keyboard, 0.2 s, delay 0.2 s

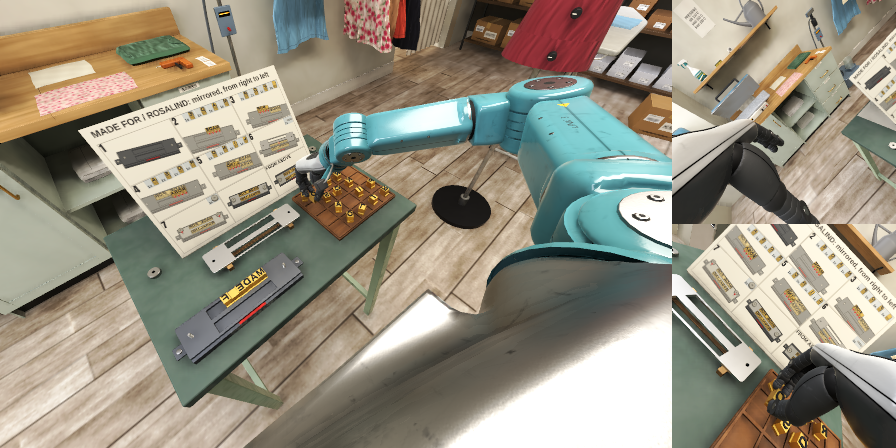R -58 459 457, 0 100 0, -74 0 67, 14, tips 15 32 124, 24 61 125, 6 61 125. L -551 100 59, 0 100 0, 61 0 -79, 96, tips 15 12 123, 21 -106 124, 4 -106 125. Base. Head -38 52. Camera 520, 0 79 62, 100 0 0

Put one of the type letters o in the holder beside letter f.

R> a23 s37 k1 l1 x14
